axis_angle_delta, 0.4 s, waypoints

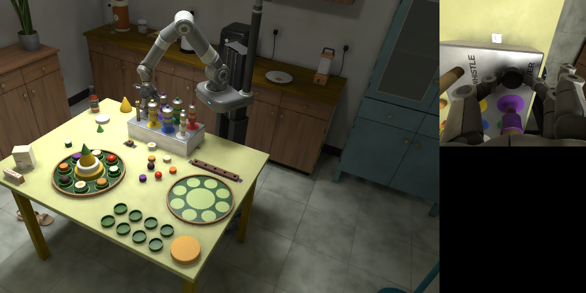R 429 -211 984, -5 -3 -100, -84 -53 5, 38, tips 0 -33 175, 30 102 174, 0 29 178, -30 95 176. Base. Camera 1183 1558 2133, -49 -63 -60, -82 56 8

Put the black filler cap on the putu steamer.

position: -0.1 0.0 -0.1; rotation: 0.19 0.94 -0.28 0.2; gripper: 4.5; thumb: 0.0 -0.4 0.0; index: 0.0 0.0 0.0; middle: 0.0 0.4 0.0; ring: 0.0 0.0 0.0
base: 0.0 0.0 0.0
